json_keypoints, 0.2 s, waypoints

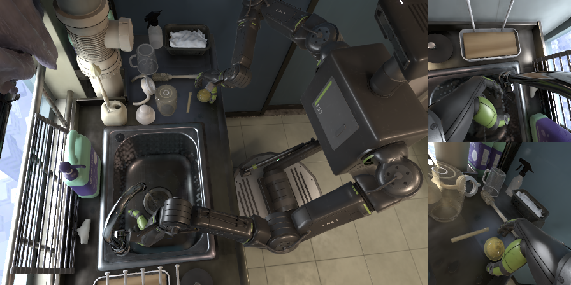R 359 -335 23, 16 5 -99, 35 -94 0, 71, tips 15 4 124, 24 90 126, 6 90 125, -10 40 66, -21 39 59. L 692 111 98, 52 -64 -57, -5 -68 73, 43, tips 15 -18 125, 24 -76 125, 7 -76 125, -10 -40 66, -21 -39 60. Base. Camera 604 323 1015, -20 -40 -89, -96 26 10
{"right": {"points": [340.7, -341.1, 140.9, 343.7, -291.9, 22.4, 375.2, -377.3, 22.7], "thumb": [14.9, 3.7, 124.4], "index": [23.8, 89.8, 125.5], "middle": [5.9, 89.6, 125.4], "ring": [-9.7, 40.2, 65.8], "little": [-21.0, 38.8, 59.4]}, "left": {"points": [629.8, 187.8, 166.2, 690.3, 89.3, 120.9, 693.2, 132.7, 74.8], "thumb": [14.7, -17.7, 124.6], "index": [23.8, -75.7, 125.3], "middle": [6.5, -76.5, 125.1], "ring": [-9.8, -40.2, 66.1], "little": [-21.3, -39.4, 60.0]}, "base": [0.0, 0.0, 0.000]}

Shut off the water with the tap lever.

{"right": {"points": [348.0, -343.7, 161.6, 350.9, -294.3, 43.2, 382.5, -379.8, 43.3], "thumb": [14.7, 3.4, 124.5], "index": [23.8, 89.6, 125.5], "middle": [5.8, 89.5, 125.4], "ring": [-9.8, 40.2, 66.0], "little": [-20.7, 38.8, 59.3]}, "left": {"points": [629.7, 187.7, 166.3, 690.1, 89.1, 121.1, 693.1, 132.5, 74.9], "index": [23.7, -75.4, 125.4], "middle": [5.8, -76.3, 125.4], "ring": [-9.9, -40.2, 65.2], "little": [-20.7, -39.4, 59.7]}, "base": [-0.4, -0.8, 0.000]}
